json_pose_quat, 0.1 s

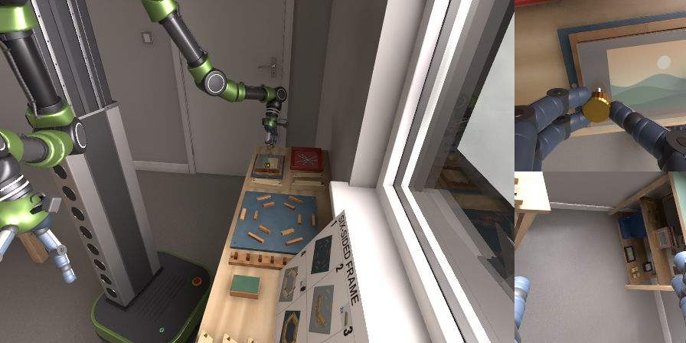R 347 -472 317, 53 -50 -68, 8 -77 63, 126, tips 0 -75 146, 12 74 147, -12 74 147. L 356 573 83, 0 -1 -100, 6 -100 1, 13, tips 0 15 144, 12 -16 145, -12 -14 145. Base. Camera 806 -595 722, -34 77 -53, 91 41 0
{"right": {"position": [0.347, -0.472, 0.317], "rotation": [0.313, 0.908, 0.130, 0.248], "gripper": 0.126, "thumb": [0.000, -0.075, 0.146], "index": [0.012, 0.074, 0.147], "middle": [-0.012, 0.074, 0.147]}, "left": {"position": [0.356, 0.573, 0.083], "rotation": [0.003, 1.000, 0.030, 0.000], "gripper": 0.013, "thumb": [0.000, 0.015, 0.144], "index": [0.012, -0.016, 0.145], "middle": [-0.012, -0.014, 0.145]}, "base": [0.000, 0.000, 0.000]}

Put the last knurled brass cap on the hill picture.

{"right": {"rotation": [0.312, 0.908, 0.130, 0.248]}, "left": {"position": [0.356, 0.573, 0.066], "rotation": [0.002, 1.000, 0.030, 0.000], "gripper": 0.000, "thumb": [0.000, -0.001, 0.137], "index": [0.012, -0.001, 0.139], "middle": [-0.012, -0.002, 0.140]}}
